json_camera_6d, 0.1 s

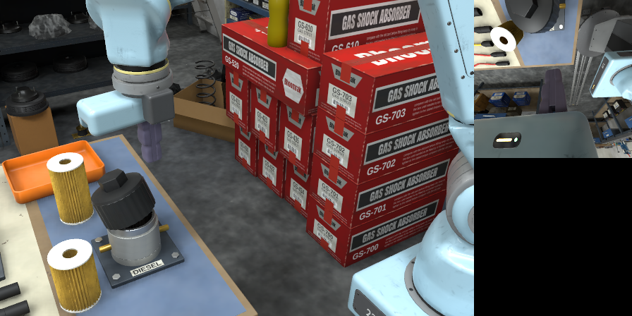R -111 -9 609, 0 85 52, 79 -32 52, 0. Base. Camera 524, 0 -85 -52
{"arm": {"position": [-0.111, -0.009, 0.609], "rotation": [-0.615, -0.412, 0.672, 0.789, -0.321, 0.525], "gripper": 0.000}, "base": [0.000, 0.000, 0.000]}

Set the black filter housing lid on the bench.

{"arm": {"position": [-0.118, -0.012, 0.615], "rotation": [-0.618, -0.386, 0.685, 0.786, -0.336, 0.519], "gripper": 0.040}, "base": [0.000, 0.000, 0.000]}
